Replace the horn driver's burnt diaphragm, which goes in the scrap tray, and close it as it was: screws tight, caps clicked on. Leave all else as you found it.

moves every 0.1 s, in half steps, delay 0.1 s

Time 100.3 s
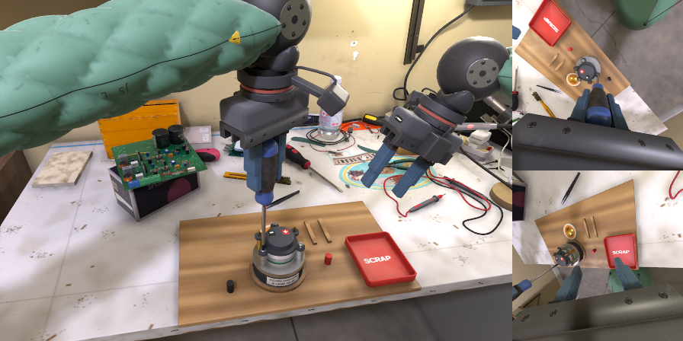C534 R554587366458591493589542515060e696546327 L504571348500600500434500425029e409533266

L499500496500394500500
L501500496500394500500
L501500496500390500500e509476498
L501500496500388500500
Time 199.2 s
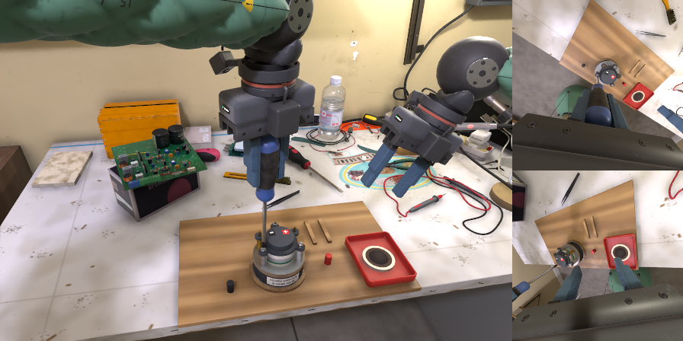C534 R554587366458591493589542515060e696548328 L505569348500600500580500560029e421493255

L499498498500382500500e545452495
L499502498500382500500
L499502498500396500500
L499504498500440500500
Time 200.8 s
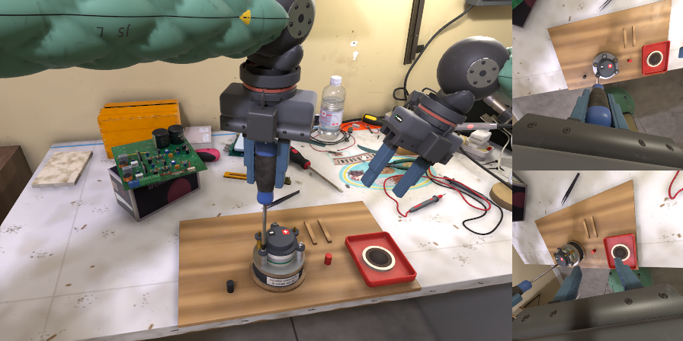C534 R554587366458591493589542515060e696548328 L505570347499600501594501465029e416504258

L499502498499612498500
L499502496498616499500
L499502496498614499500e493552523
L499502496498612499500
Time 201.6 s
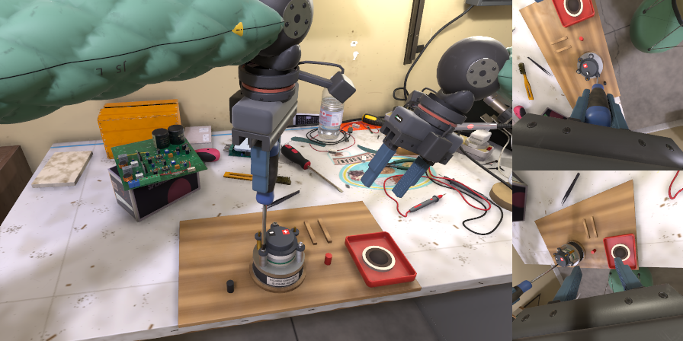C534 R554587366458591493589542515060e696548328 L505570348500600500453500412029e411522263

L499502496500614500500
L499502498498612499500e503542518
L499502498498610499500
L499502498500592500500
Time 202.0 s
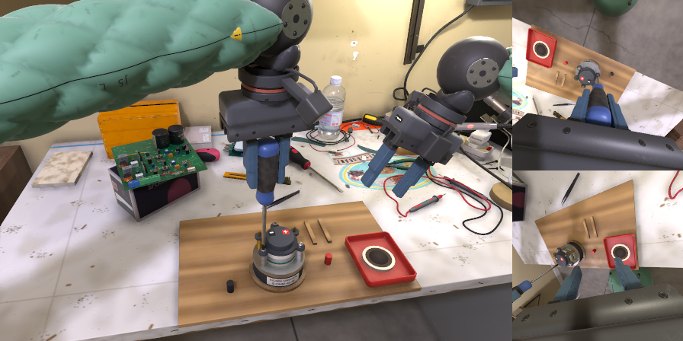C534 R554587366458591493589542515060e696548328 L505570348500600500403500477029e410529265

L499502498500550500500
hold
hold
L499494496
L499486496500494500500
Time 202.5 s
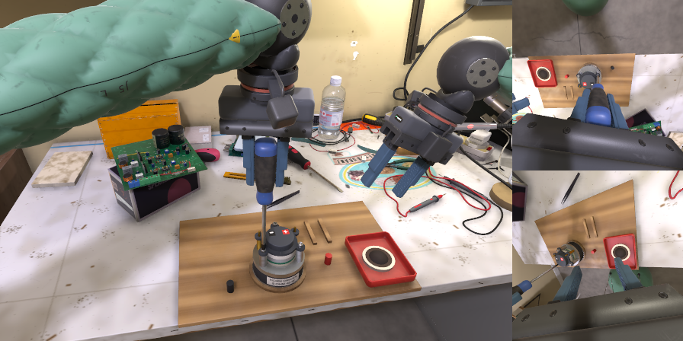C534 R554587366458591493589542515060e696548328 L505570348500600500400500509029e409533266

L499486498500454500500e510482503
L499492498500410500500e509472498
L499494496500392500500e509474498
L499496496500388500500
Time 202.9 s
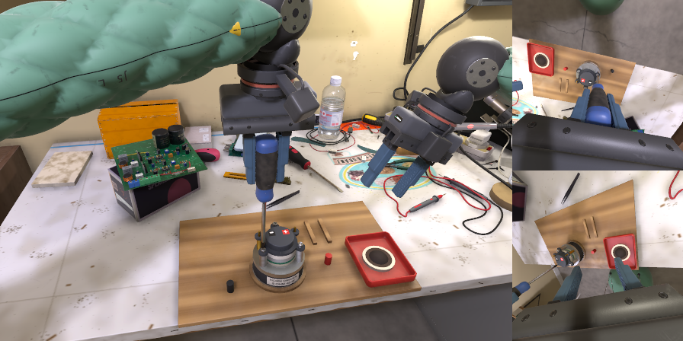C534 R554587366458591493589542515060e696548328 L505569348500600500403500475029e410529265

L499496498500388500500
L499498498500388500500e509472497
L501496498502388501500
L501494496502386501500
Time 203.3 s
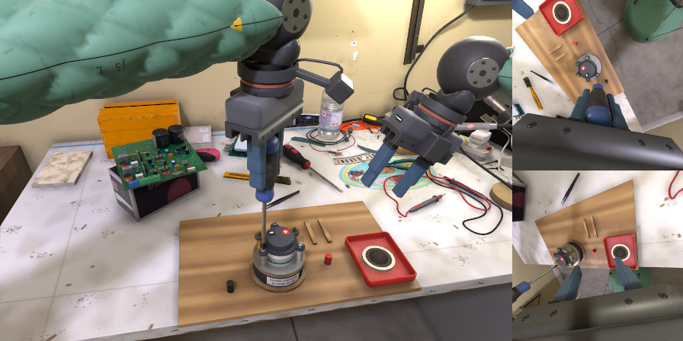C534 R554587366458591493589542515060e696548328 L505569348500600499455499411029e411522263

L499496496500386500500e514468496
L499496498501386498500
L499496498502388501500
L499496496500388500500e520464497
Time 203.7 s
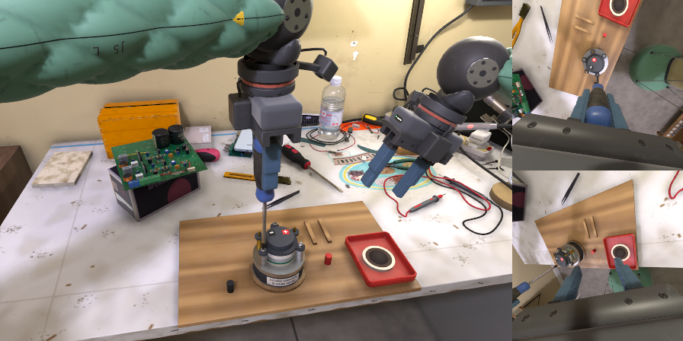C534 R554587366458591493589542515060e696548328 L505569347500600500538500407029e412514261

L501496496500390500500
L501496498500386500500
L501498498502386501500e524462497
L499496498502388501500
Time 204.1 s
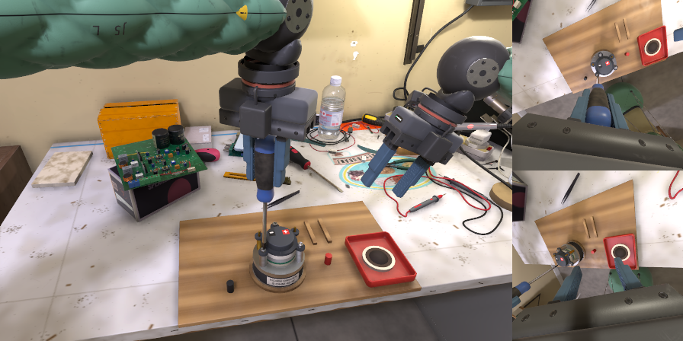C534 R554587366458591493589542515060e696548328 L505569347500600500595500468029e415504258

L499494498500386500500e531456495
L499496498500384500500
L499496498500382500500
L499498498500384500500e539454495
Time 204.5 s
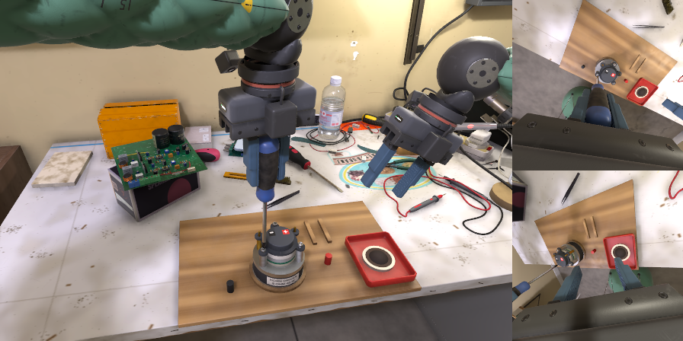C534 R554587366458591493589542515060e696548328 L505569348500600500586500551029e421493254

L499498498500380500500
L501500496500382500500
L499504498500398500500
L499504498502442501500
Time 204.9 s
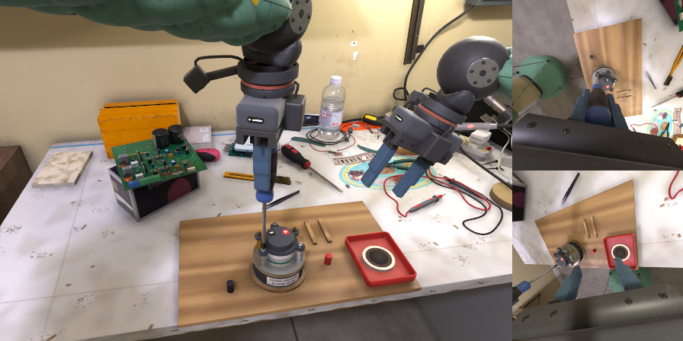C534 R554587366458591493589542515060e696548328 L505570347500600500515500599029e429481251

L499504498500496500500
L499502498500556500500
L499502498500600500500e467558528
L499502498501618498500
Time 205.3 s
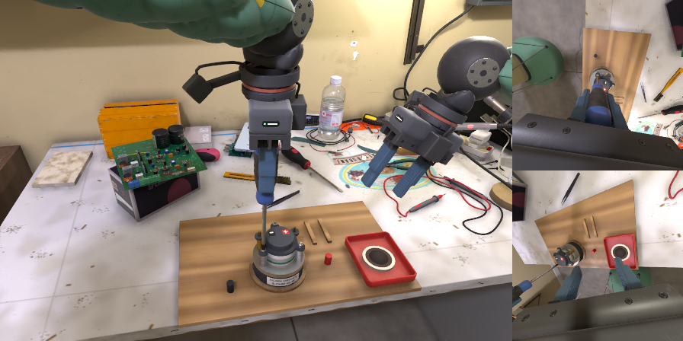C534 R554587366458591493589542515060e695547328 L505570348499600500507500600029e430481251

L499502498501618498500
L499502496501618498500e468566530
L499502496501618498500
L501502496501616498500
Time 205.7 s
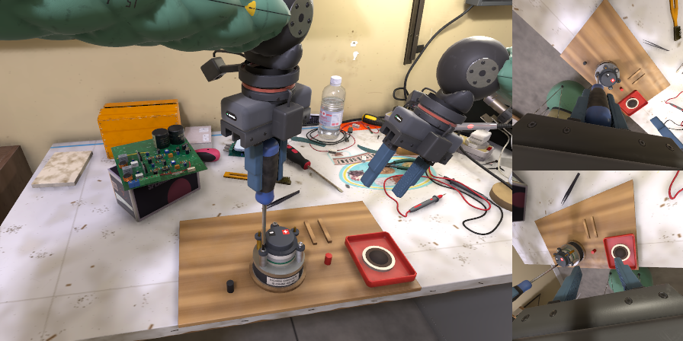C534 R554587366458591493589542515060e696548328 L505570348500600500582500557029e422492254

L501502498499614498500
L499502498499614498500e482560526
L499502496499614498500
L499502496501616498500
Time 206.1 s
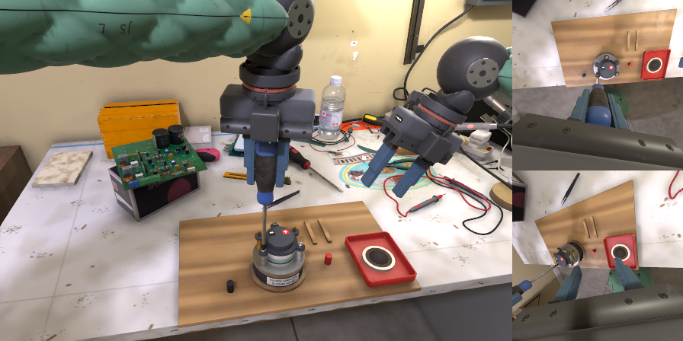C534 R554587366458591493589542515060e696548328 L505570348499600500597501476029e416503258

L499502496500614500500
L499502496498614499500e491554522
L499502498498614499500
L499502496498614499500
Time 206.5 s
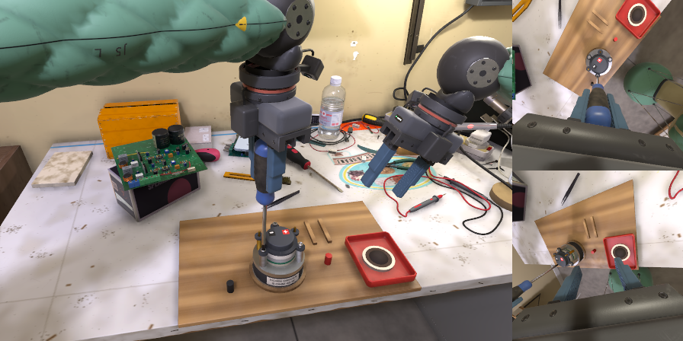C534 R554587366458591493589542515060e696548328 L505570347500600500545501411029e412513261

L499502496498614499500e494550519
L499502496498612499500
L499502498498616499500e499546518
L499502498498614499500
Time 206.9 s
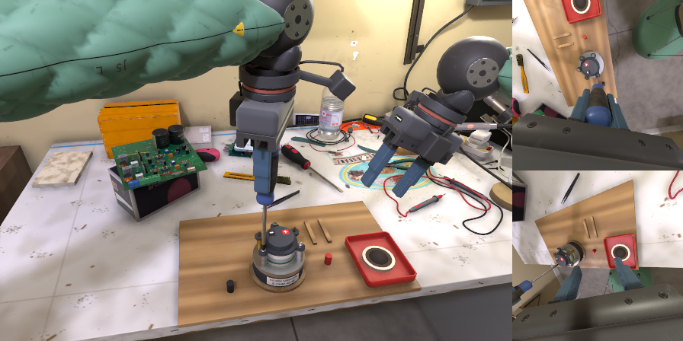C534 R554587366458591493589542515060e696548328 L505570347499600501463500407029e411522263

L499502498498614499500
L499502498500612500500e501542517
L499502496500612500500
L497502495500594500500
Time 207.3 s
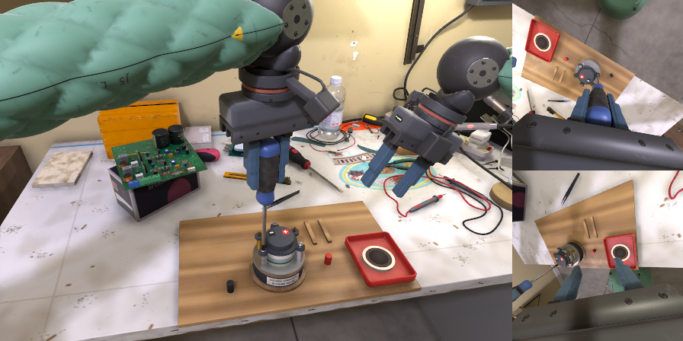C534 R554587366458591493589542515060e696548328 L505571348500600500406500466029e410529265

L499502498500552500500
hold
L499502498
hold
